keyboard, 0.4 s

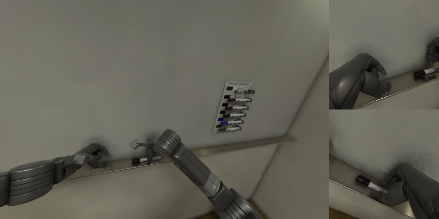R -48 403 419, -19 98 10, -25 -15 96, 8, tips 15 29 124, 16 62 125, 6 43 74, -10 40 66, -21 39 60. L -217 376 359, 42 80 43, 26 34 -90, 12, tips 15 -28 124, 15 -66 125, 7 -44 74, -10 -40 66, -21 -39 60. Base. Head -17 6. Camera 1232, 3 35 94, 100 -8 0

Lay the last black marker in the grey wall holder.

R> d1 f10 s3 k6 l2 thumb 0 2 0 index 0 3 1 middle 1 0 1 ring 0 0 1
